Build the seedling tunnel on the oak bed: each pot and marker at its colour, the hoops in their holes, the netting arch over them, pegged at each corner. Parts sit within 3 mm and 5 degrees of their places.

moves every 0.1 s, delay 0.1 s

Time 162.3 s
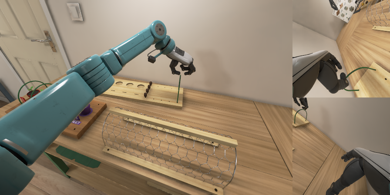C537 R610545275500600500545500589096t515488623i521606624m504606625e624549211 L540566379521593529405512529007t518469606i518438608m507456574e462540324 E527537

hold
hold
L500500500
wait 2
L499508500
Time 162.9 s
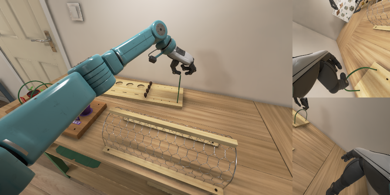C537 R610545275500600500545500589096t515488623i521606624m504606625e625549211 L540566379521593530405512529007t518469606i518438608m507456574e463540324 E527537

L497516500500500501500
L497518501
L499515500
L500509500
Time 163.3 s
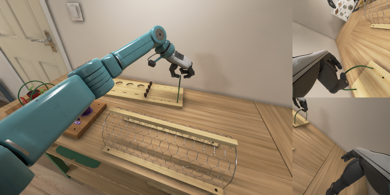C537 R610545275500600500545500589096t515488623i521606624m504606625e625549211 L539571379520593530405511529007t518469606i518438608m507456574e461543324 E527537

hold
hold
hold
Lt500495500i501505500
hold
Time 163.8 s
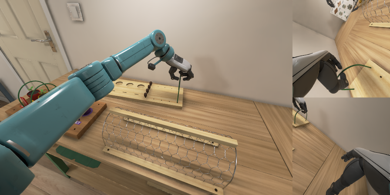C537 R610545275500600500545500589096t515488623i521606624m504606625e625549211 L539574379520593530405511529007t518469606i518438608m507456574e461544324 E527537

Li500505500
Li500505500
Lt500499500i500505500
Lt500499500i501505500
